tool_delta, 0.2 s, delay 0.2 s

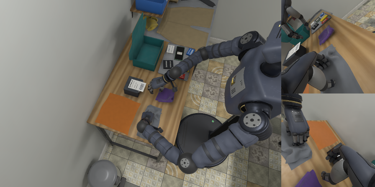R 92 1099 584, 0 100 0, -99 0 -10, 37, tips 15 21 124, 21 73 125, 4 73 125, -12 74 122, -28 76 109. L 47 1198 404, 1 100 0, -31 1 -95, 42, tips 15 -18 124, 21 -75 125, 4 -75 125, -13 -76 121, -28 -77 109. Base. Camera 1217, -1 89 46, 100 1 0

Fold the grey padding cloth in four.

R500500500500500500499t500500500i499501500m500500500r500500500l500500500 L500500505500500500501t500500499i500500500m500500500r500501500l500500500 B500500500
